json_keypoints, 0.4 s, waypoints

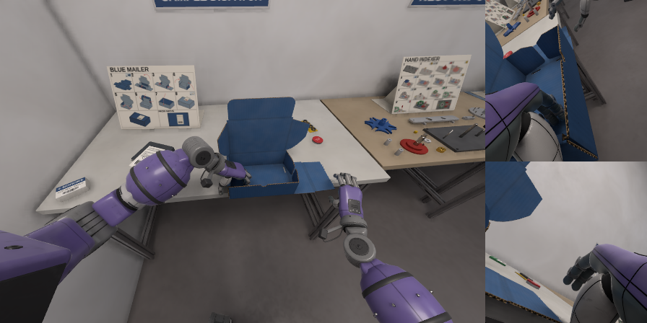R 526 -242 884, 81 2 -59, 59 -5 81, 70, tips 15 4 124, 21 89 125, 4 89 126, -12 90 122. L 447 117 881, -4 7 -100, -54 83 8, 81, tips 15 1 124, 21 -94 125, 4 -95 125, -13 -95 122. Base. Head 12 47. Camera 130 17 1381, 67 14 -73, 21 -98 0
{"right": {"points": [429.2, -244.9, 954.5, 499.8, -240.0, 847.6, 552.8, -244.7, 920.5], "thumb": [15.1, 3.9, 123.9], "index": [21.2, 89.1, 125.5], "middle": [4.4, 89.1, 125.7], "ring": [-12.3, 89.9, 121.7]}, "left": {"points": [451.8, 107.8, 1000.7, 420.0, 158.5, 885.2, 474.7, 74.6, 877.1], "thumb": [15.4, 0.8, 124.1], "index": [20.7, -94.1, 125.2], "middle": [4.0, -95.4, 125.2], "ring": [-12.6, -94.9, 121.9]}, "base": [0.0, 0.0, 0.000], "head": [0.211, 0.822]}

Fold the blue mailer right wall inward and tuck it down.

{"right": {"points": [461.2, -233.0, 945.1, 535.1, -228.3, 840.5, 585.8, -232.6, 915.0], "thumb": [15.0, 4.0, 123.9], "index": [21.2, 89.9, 125.0]}, "left": {"points": [453.7, 106.2, 984.1, 415.4, 163.1, 872.6, 471.7, 76.6, 857.9], "thumb": [15.3, 0.9, 124.1], "index": [20.6, -93.6, 125.0], "middle": [3.1, -102.8, 127.8], "ring": [-12.7, -95.3, 121.9]}, "base": [-0.1, 0.0, 0.000]}
